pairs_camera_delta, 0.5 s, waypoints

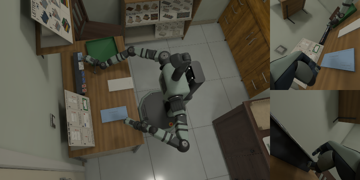R -473 -278 1929, -77 -11 62, -48 -54 -69, 13, tips 13 22 104, 13 57 106, 5 37 63, -8 34 56. L -67 246 1656, -37 20 91, 82 53 22, 0, tips 18 -37 68, 15 -39 104, 5 -37 63, -8 -34 55. Base. Camera 2589, 7 -37 -93

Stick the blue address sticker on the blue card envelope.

R: position x=-11 y=-6 z=+2 grip=-1 thumb thumb_x=+0 thumb_y=+0 thumb_z=+0 index index_x=+1 index_y=+0 index_z=-1 middle middle_x=+0 middle_y=+0 middle_z=+0 ring ring_x=+0 ring_y=+0 ring_z=-1 | L: position x=+0 y=+0 z=+0 thumb thumb_x=+0 thumb_y=+0 thumb_z=+1 index index_x=-1 index_y=-2 index_z=+1 middle middle_x=+0 middle_y=+0 middle_z=+0 ring ring_x=+0 ring_y=+0 ring_z=+0
